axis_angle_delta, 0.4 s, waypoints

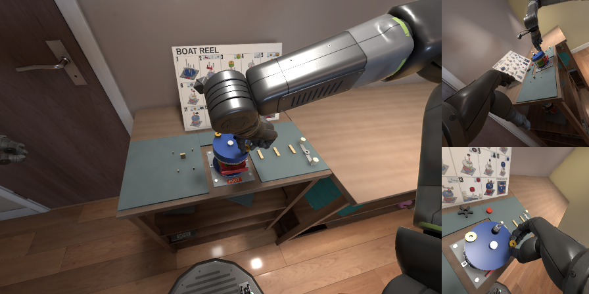R 418 -165 130, 5 2 -100, 43 -90 0, 11, tips 15 35 124, 24 61 125, 6 59 125, -10 43 56, -22 42 51. L 388 345 187, 21 -45 -87, -37 78 -50, 96, tips 15 12 123, 21 -106 124, 4 -106 125, -13 -107 122, -28 -104 102. Base. Head -13 40. Camera 155 -18 460, 63 -17 -76, -22 -97 4

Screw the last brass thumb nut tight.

right position: 0.2 0.1 0.0; rotation: 0.04 0.02 -1.00 37.9; gripper: 1.0; thumb: 0.0 -0.1 0.0; index: 0.0 0.0 0.0; middle: 0.0 0.1 0.0; ring: 0.0 0.0 0.0; little: 0.1 -0.1 0.1
left position: 0.0 -0.1 0.0; rotation: 0.29 0.76 0.59 0.5
base: 0.0 0.0 0.0
head: -0.2 0.0
